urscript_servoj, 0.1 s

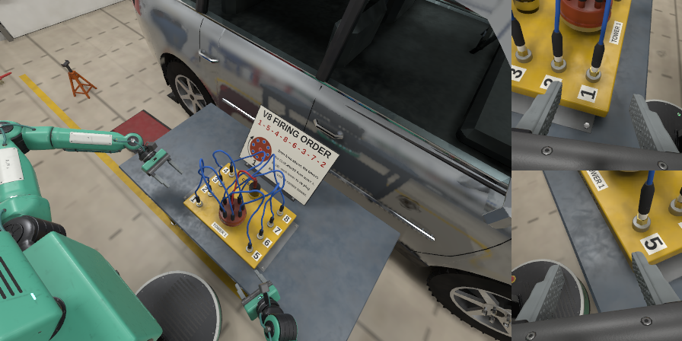R joints 50 87 -72 136 -73 33 -46, 394 -234 128, 22 73 -64, 96 -28 1, 70. L joints 98 79 -116 116 -36 43 -81, 483 262 159, 11 -84 -53, -99 -13 0, 70. Torso joints 699. Base. Camera 305 -279 1023, 43 30 -85, 64 -76 6
servoj([0.8721, 1.5256, -1.2629, 2.3658, -1.2824, 0.5742, -0.7996]) # right
rq_move(92) # right
servoj([1.7031, 1.3704, -2.0239, 2.0239, -0.6266, 0.7429, -1.4077]) # left
rq_move(94) # left
set_torso([0.699])
set_base([0.000, 0.000, 0.0000])

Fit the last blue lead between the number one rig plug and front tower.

halt
